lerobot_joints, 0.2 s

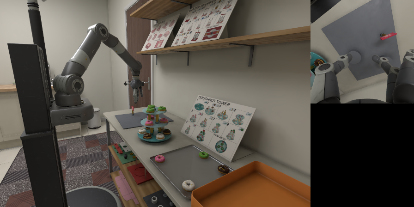R joints -38 34 -11 95 -9 61 -51, 562 286 942, 0 0 -100, 52 86 -1, 57, tips 0 -41 176, 30 122 159, 0 39 178, -30 125 157. Torso joints 740. Base. Camera 52 -991 1246, 46 85 -24, 88 -48 0
{"j1.pos": -38.2, "j2.pos": 33.8, "j3.pos": -11.3, "j4.pos": 95.0, "j5.pos": -8.5, "j6.pos": 61.1, "j7.pos": -51.4, "grip.pos": 38, "thumb_x.pos": 0.0, "thumb_y.pos": -41.1, "thumb_z.pos": 175.8, "index_x.pos": 30.3, "index_y.pos": 122.5, "index_z.pos": 159.0, "middle_x.pos": 0.0, "middle_y.pos": 39.4, "middle_z.pos": 177.9, "ring_x.pos": -30.3, "ring_y.pos": 124.7, "ring_z.pos": 156.8, "t1.pos": 740.3, "forward.pos": 0.0, "left.pos": 0.0, "turn_left.pos": 0.0}

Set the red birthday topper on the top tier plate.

{"j1.pos": -38.8, "j2.pos": 36.8, "j3.pos": -8.5, "j4.pos": 91.3, "j5.pos": -10.3, "j6.pos": 61.2, "j7.pos": -56.3, "grip.pos": 38, "thumb_x.pos": 0.0, "thumb_y.pos": -41.5, "thumb_z.pos": 175.8, "index_x.pos": 30.3, "index_y.pos": 125.6, "index_z.pos": 155.9, "middle_x.pos": 0.0, "middle_y.pos": 39.5, "middle_z.pos": 177.8, "ring_x.pos": -30.3, "ring_y.pos": 125.1, "ring_z.pos": 156.7, "t1.pos": 740.3, "forward.pos": 0.0, "left.pos": 0.0, "turn_left.pos": 0.0}
